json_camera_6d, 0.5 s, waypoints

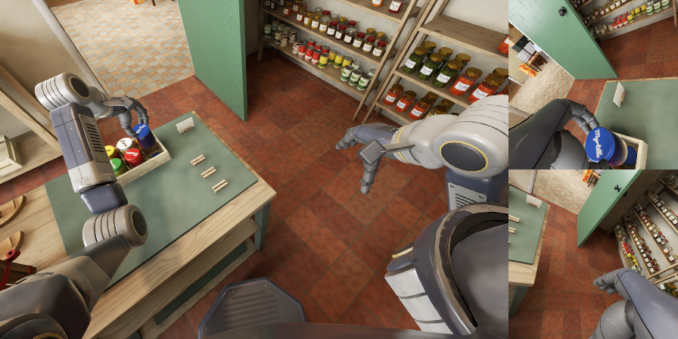R 215 -9 465, 0 56 83, -18 -81 55, 96, tips 15 -12 123, 21 106 124, 4 106 125, -13 107 122, -28 104 102. L -361 -131 669, 0 56 83, -8 82 -56, 45, tips 14 -16 124, 24 -77 125, 6 -75 125, -10 -42 56, -22 -41 51. Base. Camera 1429, 0 -56 -83
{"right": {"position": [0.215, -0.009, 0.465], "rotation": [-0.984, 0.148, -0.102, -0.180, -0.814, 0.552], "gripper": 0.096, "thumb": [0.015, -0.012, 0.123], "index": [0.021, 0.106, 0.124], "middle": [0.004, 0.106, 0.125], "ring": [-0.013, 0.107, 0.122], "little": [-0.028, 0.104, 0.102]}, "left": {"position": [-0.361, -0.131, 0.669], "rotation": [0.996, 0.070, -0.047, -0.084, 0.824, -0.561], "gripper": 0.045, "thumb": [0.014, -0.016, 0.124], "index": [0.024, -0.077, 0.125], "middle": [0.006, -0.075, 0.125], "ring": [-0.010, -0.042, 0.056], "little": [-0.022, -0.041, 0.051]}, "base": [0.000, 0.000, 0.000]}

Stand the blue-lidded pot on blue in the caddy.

{"right": {"position": [0.215, -0.010, 0.465], "rotation": [-0.984, 0.148, -0.102, -0.180, -0.814, 0.552], "gripper": 0.096, "thumb": [0.015, -0.012, 0.123], "index": [0.021, 0.106, 0.124], "middle": [0.004, 0.106, 0.125], "ring": [-0.013, 0.107, 0.122], "little": [-0.028, 0.104, 0.102]}, "left": {"position": [-0.361, -0.118, 0.690], "rotation": [0.996, 0.070, -0.047, -0.084, 0.825, -0.559], "gripper": 0.030, "thumb": [0.016, -0.029, 0.122], "index": [0.023, -0.069, 0.124], "middle": [0.006, -0.070, 0.123], "ring": [-0.010, -0.043, 0.056], "little": [-0.021, -0.041, 0.052]}, "base": [0.000, 0.000, 0.000]}
